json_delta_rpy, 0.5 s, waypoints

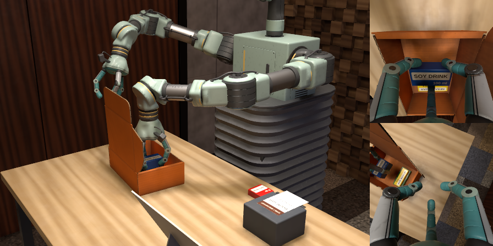R 579 -269 227, 45 21 -87, -6 -96 -26, 44, tips 0 -30 147, 26 15 146, -26 15 147. L 578 1 69, 0 0 -100, 92 39 0, 54, tips 0 32 146, 28 -15 145, -35 -20 147. Base. Camera 1233 1084 657, -56 -76 -34, -80 59 -1

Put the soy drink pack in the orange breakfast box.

{"right": {"position": {"x": -0.2, "y": -0.2, "z": 0.1}, "index": {"index_x": 0.3, "index_y": 0.2, "index_z": 0.1}, "middle": {"middle_x": 0.5, "middle_y": 0.3, "middle_z": 0.1}}, "left": {"position": {"x": -0.8, "y": -0.5, "z": -44.7}, "rotation": {"roll": -0.1, "pitch": -0.1, "yaw": 0.0}, "grip": 0.28, "index": {"index_x": -0.4, "index_y": 0.0, "index_z": 0.1}, "middle": {"middle_x": 1.5, "middle_y": 1.0, "middle_z": 0.0}}, "base": {"forward": -0.1, "left": 0.1, "turn_left": 0.0}}
